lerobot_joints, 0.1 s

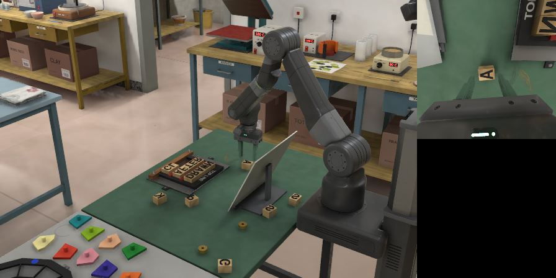R joints 10 48 90 0 41 -106, 534 -147 60, 0 0 -100, 99 11 0, 54. Torso joints 533. Base. Camera -432 1418 1024, 54 -72 -43, -81 -59 -2
{"j1.pos": 9.7, "j2.pos": 48.4, "j3.pos": 90.1, "j4.pos": 0.1, "j5.pos": 41.3, "j6.pos": -105.8, "grip.pos": 49, "t1.pos": 533.2, "forward.pos": 0.0, "left.pos": 0.0, "turn_left.pos": 0.0}

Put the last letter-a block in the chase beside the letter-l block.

{"j1.pos": 9.6, "j2.pos": 48.9, "j3.pos": 90.1, "j4.pos": -0.1, "j5.pos": 40.8, "j6.pos": -105.6, "grip.pos": 49, "t1.pos": 533.2, "forward.pos": 0.0, "left.pos": 0.1, "turn_left.pos": 0.0}
